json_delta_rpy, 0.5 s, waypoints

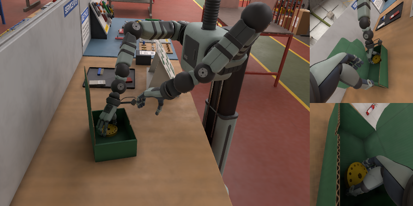R 536 97 18, -1 0 -100, 73 69 0, 74, tips 12 -6 104, 17 81 106, 3 80 105, -11 77 102. L 410 271 219, 12 -16 -98, -63 75 -20, 53, tips 12 -6 105, 17 -72 105, 3 -72 105, -10 -73 102. Base. Camera 714 1106 747, -31 -81 -49, -94 32 7

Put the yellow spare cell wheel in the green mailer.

{"right": {"position": {"x": 0.4, "y": -1.9, "z": 0.1}, "rotation": {"roll": -0.2, "pitch": 0.2, "yaw": 0.7}, "grip": 0.73, "thumb": {"thumb_x": 0.0, "thumb_y": 20.0, "thumb_z": 2.0}, "index": {"index_x": 0.3, "index_y": -6.0, "index_z": 0.9}, "middle": {"middle_x": 1.2, "middle_y": -12.0, "middle_z": -0.5}, "ring": {"ring_x": 0.4, "ring_y": -3.5, "ring_z": 0.1}}, "left": {"rotation": {"roll": 0.1, "pitch": 0.0, "yaw": 0.0}, "grip": 0.65, "thumb": {"thumb_x": 0.8, "thumb_y": 0.5, "thumb_z": -0.3}, "index": {"index_x": 0.5, "index_y": 0.6, "index_z": -0.5}, "middle": {"middle_x": 0.0, "middle_y": -0.2, "middle_z": 0.0}, "ring": {"ring_x": 0.1, "ring_y": -0.1, "ring_z": -0.2}}, "base": {"forward": 0.1, "left": 0.7, "turn_left": 0.0}}
